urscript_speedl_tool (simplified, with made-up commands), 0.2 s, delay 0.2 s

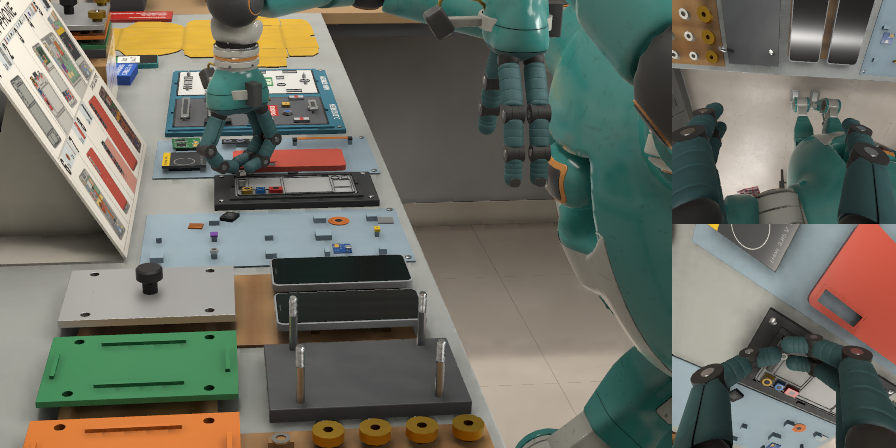R -126 513 1435, 0 100 -1, 75 0 66, 1, tips 0 -11 129, 12 5 129, -12 9 131. L 162 327 1000, 0 100 0, -11 0 99, 126, tips 0 75 145, 12 -74 147, -12 -74 147. Base. Camera 526, 0 38 93, 100 -1 0

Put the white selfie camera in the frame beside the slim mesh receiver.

right: speedl(in_tool([0.001, -0.001, 0.011, 0.00, 0.00, 0.00]), a=5)
right: rq_move(255)
right: set_thumb([0.000, 0.000, 0.000])
right: set_index([0.000, 0.000, 0.000])
right: set_middle([0.000, 0.000, 0.000])
left: speedl(in_tool([0.000, 0.000, 0.000, 0.00, 0.00, 0.00]), a=5)
left: rq_move(0)
left: set_thumb([0.000, 0.000, 0.000])
left: set_index([0.000, 0.000, 0.000])
left: set_middle([0.000, 0.000, 0.000])
set_base([0.000, 0.000, 0.00])
